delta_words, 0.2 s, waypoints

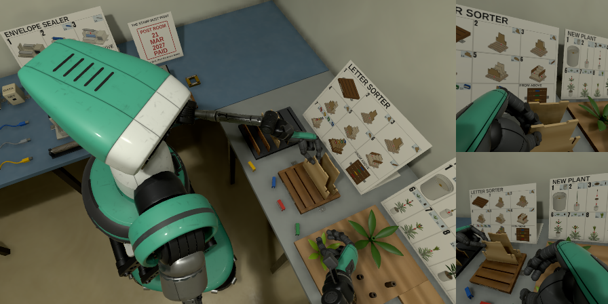R 264 840 185, -28 70 65, 92 1 39, 19, tips 15 30 124, 23 64 125, 6 64 125, -10 40 66, -21 40 60. L 300 930 482, 38 64 -67, -90 6 -44, 0, tips 15 -39 124, 23 -52 125, 6 -52 125, -10 -42 56, -22 -42 51. Base. Camera 1058, -1 87 49, 100 2 0

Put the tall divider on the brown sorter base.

R right 0 tipaway 0 close 1i500500500m500499500r500500500l500500500 L down 4 cw 1 tipleft 1t502481492i498510496m499508495r501500500l500500500 B500500500
